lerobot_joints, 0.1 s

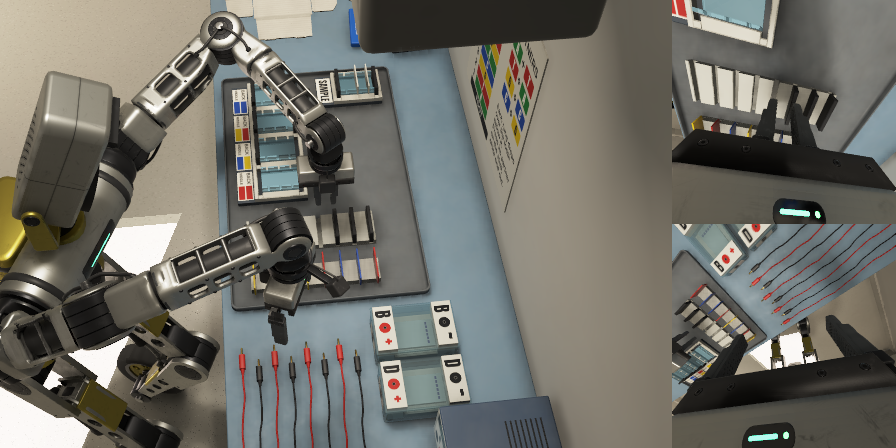R joints 137 1 -126 49 -35 100 -142, 490 -44 332, 0 0 -100, 0 -100 0, 110. L joints -50 119 47 103 -74 80 -34, 426 337 99, -1 0 -100, 92 39 -1, 20. Torso joints 331. Base. Camera 748 -671 1559, -16 54 -83, 96 29 0
{"right_j1.pos": 136.9, "right_j2.pos": 0.6, "right_j3.pos": -125.7, "right_j4.pos": 49.5, "right_j5.pos": -34.7, "right_j6.pos": 100.1, "right_j7.pos": -141.7, "right_grip.pos": 100, "left_j1.pos": -50.2, "left_j2.pos": 119.1, "left_j3.pos": 46.8, "left_j4.pos": 102.7, "left_j5.pos": -73.6, "left_j6.pos": 79.9, "left_j7.pos": -34.0, "left_grip.pos": 18, "t1.pos": 331.1, "forward.pos": 0.0, "left.pos": 0.0, "turn_left.pos": 0.0}

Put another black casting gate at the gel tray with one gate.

{"right_j1.pos": 136.9, "right_j2.pos": 0.5, "right_j3.pos": -125.7, "right_j4.pos": 49.1, "right_j5.pos": -34.7, "right_j6.pos": 100.3, "right_j7.pos": -141.8, "right_grip.pos": 100, "left_j1.pos": -51.7, "left_j2.pos": 125.9, "left_j3.pos": 42.0, "left_j4.pos": 98.6, "left_j5.pos": -70.3, "left_j6.pos": 72.6, "left_j7.pos": -35.1, "left_grip.pos": 18, "t1.pos": 329.9, "forward.pos": -0.1, "left.pos": 0.0, "turn_left.pos": 0.0}
